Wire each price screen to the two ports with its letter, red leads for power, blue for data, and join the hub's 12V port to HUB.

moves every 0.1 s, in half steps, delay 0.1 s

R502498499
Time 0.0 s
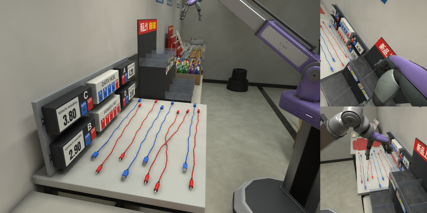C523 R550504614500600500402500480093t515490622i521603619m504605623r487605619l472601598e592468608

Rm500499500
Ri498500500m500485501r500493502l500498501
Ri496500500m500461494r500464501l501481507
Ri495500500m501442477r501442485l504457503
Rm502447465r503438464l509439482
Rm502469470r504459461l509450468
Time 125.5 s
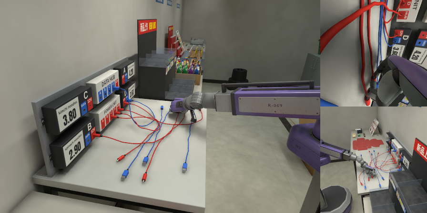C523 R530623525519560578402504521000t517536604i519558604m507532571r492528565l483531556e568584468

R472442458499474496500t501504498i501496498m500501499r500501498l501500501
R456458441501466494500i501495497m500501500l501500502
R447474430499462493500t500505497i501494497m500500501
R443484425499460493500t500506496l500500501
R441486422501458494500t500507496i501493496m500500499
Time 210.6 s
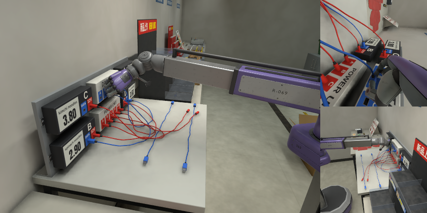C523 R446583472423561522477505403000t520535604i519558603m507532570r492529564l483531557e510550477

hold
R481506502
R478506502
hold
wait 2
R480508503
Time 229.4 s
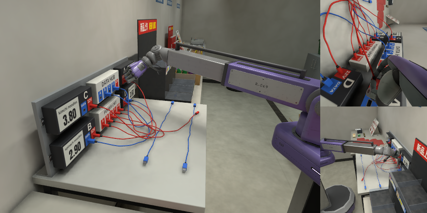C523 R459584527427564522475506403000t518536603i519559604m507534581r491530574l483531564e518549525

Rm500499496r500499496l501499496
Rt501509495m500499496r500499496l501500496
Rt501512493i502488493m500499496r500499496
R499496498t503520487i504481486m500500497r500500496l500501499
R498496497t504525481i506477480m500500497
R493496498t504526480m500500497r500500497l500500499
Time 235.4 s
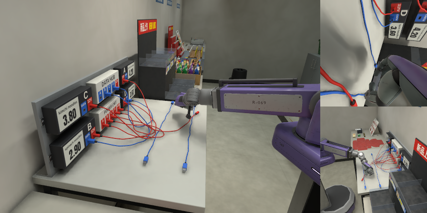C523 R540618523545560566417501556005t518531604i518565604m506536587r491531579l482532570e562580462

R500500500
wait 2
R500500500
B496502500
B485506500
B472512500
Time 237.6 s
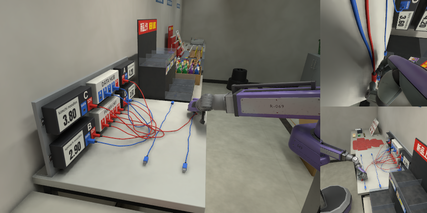C523 R559627526548560564418503558003t518532604i518563604m506536587r491532578l481532570e578586464

Rt500505501i501496500
R500500500t500505500
Ri501496499
Ri501495499
Rt500499499i500498499m500500499l501500500
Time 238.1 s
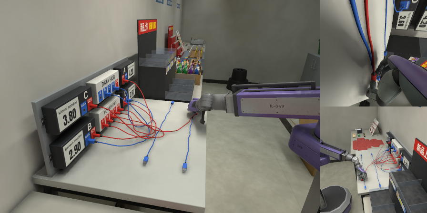C523 R559627526548560564418503558000t518536604i519561604m506536587r491532578l481532571e578586465

Rt500502498i500495498m500499497r500499496l501500497
Rt500506497i501493496m500498496l502499496
Rt500505498i501494497m500498496r500499496
Rt501503499i501496498m500498496r500499496l502500496
R500502500t500503499m500498496r500499496l502500496
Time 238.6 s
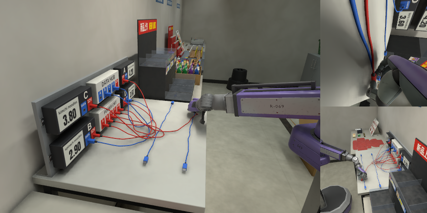C523 R559627526548560564418503558000t517536604i519559604m506534582r491530575l483531566e578586465

Rm500499496r500499496l501500497
Rt500504498m500499496r500499496l501500497
Rt501505498i501495498m500499496r500499496l500500497
Rt501505497i501494497m500499496r500499496l501500497
Rt501506497m500499496r500499496l500500497
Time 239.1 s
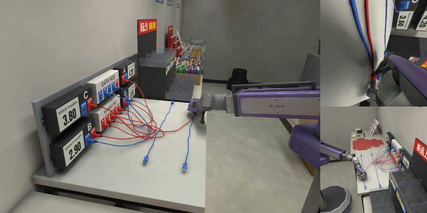C523 R559627526548560564418503558000t517536604i519559604m506532577r491529570l483531561e578586465

Ri501493497m500500496r500500496
Rr500500496l500500498
R494488502500498500500m500500497r500500496
R481466508500494500500m500500497
R458458515500488500500i501494497l501500500
R435470524500484500500t500504498i501496498m500501499r500501498
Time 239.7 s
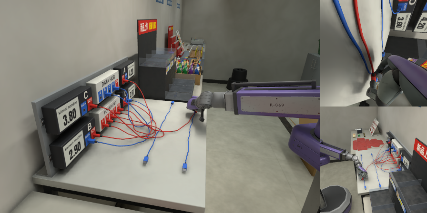C523 R555622527545561566416503554000t518536604i519559604m507532570r492528565l483531557e576582466

R420490528502480499500m500501502r500501499l501500503
R415502531502480499500m500501503r500501500
R435516524500482500500t501505497i501495497m500500502
R464532513500486503500t501506497i501494496m501500500r500500498l501500501
R488534504501490502500t500503498i500497498m500500499r500500499
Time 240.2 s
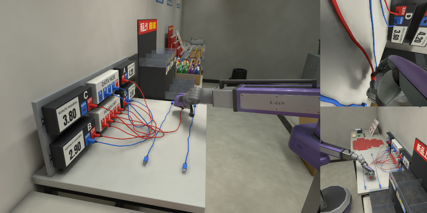C523 R537624534535560572409504541000t518536604i519559604m507533572r492529566l483531558e565584473

Rt499500500i500500501l500500499
R500506500t500499500i500501500
Ri500501500
Rt500498500
R502498499i500501500
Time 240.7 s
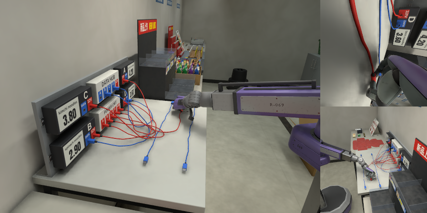C523 R537627534534560573408503540000t518535604i519561605m507533572r492529565l483531557e566587474

Rt500494501i500505501m500500501r500500501l500500501
Rt500494501i499506501m500501503r499501506l500499505
Rt500496500m500502511r499501507l500499507
Rt500499499i499502500m500502511r499501505l500501509
Rm500501508r500501503l500501505
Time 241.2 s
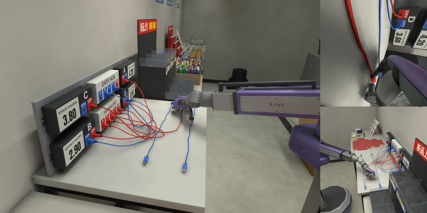C523 R537626534534560573408503540007t517529605i518567606m507534580r491530572l482530564e566587473

Rm500501505r500501503
Rm499501503r500501503l500501502
Rm499501503r500501503l500501502
Rm500501502l500501502
R500496500r500500502l500501504
R498482501m500501501
R497460505500498500500
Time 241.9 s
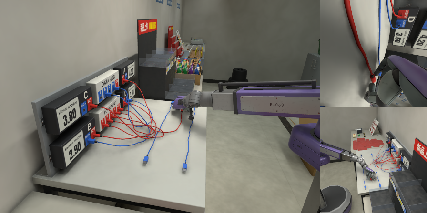C523 R537625534534560573408503540007t518529604i518567605m507536586r492531578l482532570e566586474

R486452521499492498500t500499500i500501500
R472462548498482497500
R457480568499476496500
R453490576500474497500
R456498570499478498500
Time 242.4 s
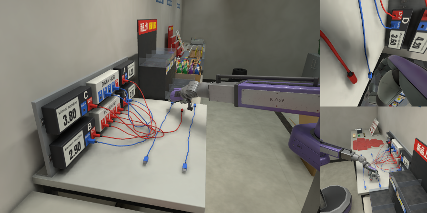C523 R530618544526560576404506528009t518528604i518567606m506536587r491531578l482532570e564579483

R466500557500486500500
R476500537
R490500516
R498498501500498500500
R502498499
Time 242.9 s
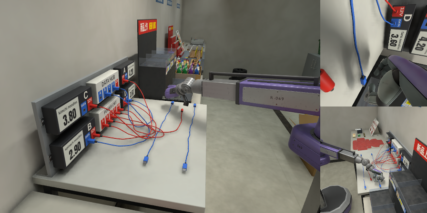C523 R523618555519560577402507519009t518528604i518568606m506536587r491531578l482532570e559580496

hold
hold
R502516512499502493500
R503532523497502487500
R503540523497502487500
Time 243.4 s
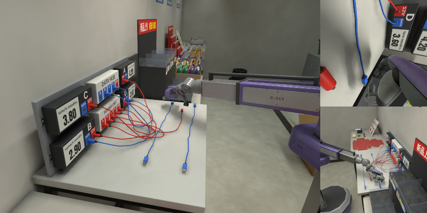C523 R524621557522560577403511519009t518528604i518568606m506536587r491531578l482532570e557581498

R502536516499500493500
R503522508
hold
hold
Rt500502500i500498500
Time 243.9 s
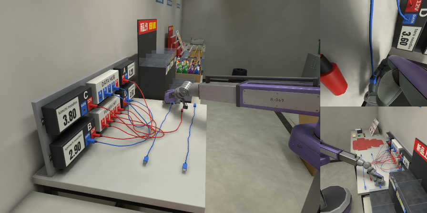C523 R524626560524559577403514519009t518528604i518568605m506536587r491531578l482532570e556585501

Rt500505500i501495500
Ri501495499
Ri501495499
Rt500502500i501495499
R500500500i501495499
Rt500502500i500498500
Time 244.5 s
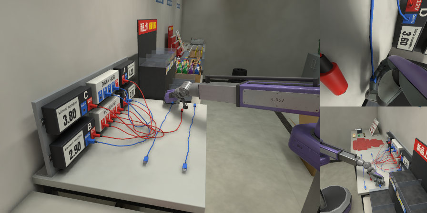C523 R524626560524559577403514519001t518533604i519561604m506536587r491531578l482532570e556585501

R502500499t500500499i500499499r500500499
Rt500502497i500497498m500499497r500499496l501500498
Rt501505497i501494497m500498496l502499496
Rt501504498i501496498m500498496r500499496
Rt501502500m500498496r500499496l502499496
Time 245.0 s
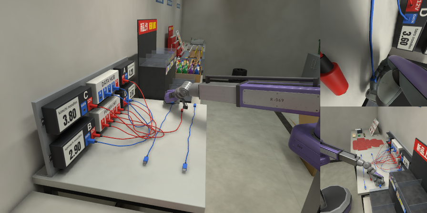C523 R524626560524559577403514519000t518534603i519560604m506535584r492531575l483531567e557585501

R500500500t500501499i500497499m500498496r500499496l501499496
Rt500502499m500499496r500499496
Rt500503498i501496498m500499496r500499496l501500497
Ri501495498m500499496r500499496l501500497
Rt500504498m500499496r500499496
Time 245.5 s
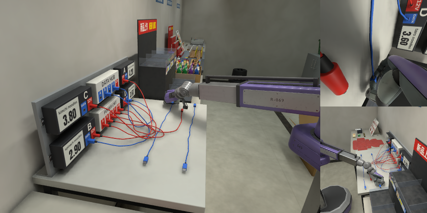C523 R524626560524559577403514519000t518534604i519560604m506533578r492529571l483530562e556585501

Ri501494497m501499496r500499496l500500498
Rt500505497m501499496r500499496l500500498
Rm500500496r500500496
R499484498500498500500t501508495i502491495l500501499
R499454498500494500500t501509495i502489494m500501498
R497424492500488500500t501507496i502491495m500500498r500500497l501501499
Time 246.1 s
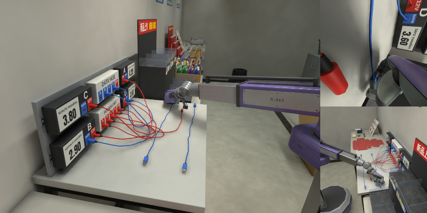C523 R524625560523560577403515518000t518535604i519560604m507532571r492528566l483531558e557582501

R494406487500482500500t500504497i501494497
R490398477500476500500t500503498i501495498
R485392471500468503500t500504497i500494497
R481392466500464503500t500505497i501492496
R477392462500462503500t501506496i502491495r499501499
